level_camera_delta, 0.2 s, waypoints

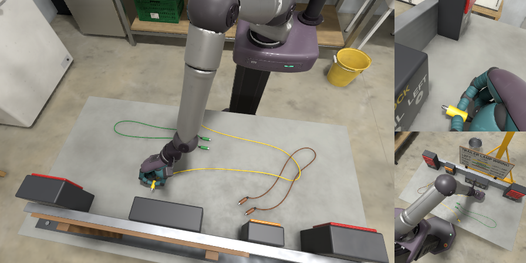R -181 743 203, -7 90 -43, -99 1 16, 2, tips 19 33 107, 19 55 110, 6 45 63, -10 43 56, -22 42 51. Base. Camera 772, -3 87 49, 100 3 0

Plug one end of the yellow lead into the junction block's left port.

R501501500500500500498t500504497i501493496m500500500r499501500l501500500 B500500500
